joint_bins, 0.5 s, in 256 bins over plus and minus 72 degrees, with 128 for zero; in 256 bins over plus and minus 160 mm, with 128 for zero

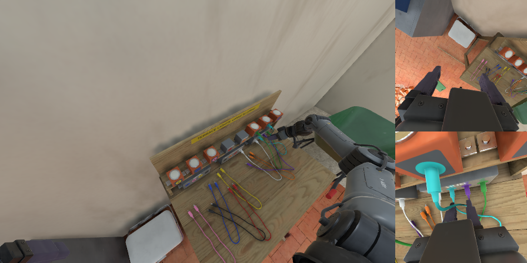R joints -11 72 3 50 -55 16 51, 352 -759 88, 47 9 -88, -4 -99 -13, 25. L joints 162 43 -120 129 -77 53 -169, 321 210 524, 0 0 -100, 38 -92 0, 94. Torso joints 500. Base. Camera 221 -44 826, 50 -36 -79, -58 -81 0

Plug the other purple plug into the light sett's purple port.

84 117 177 159 126 113 133 69 128 128 128 128 128 128 128 255 128 128 128 128
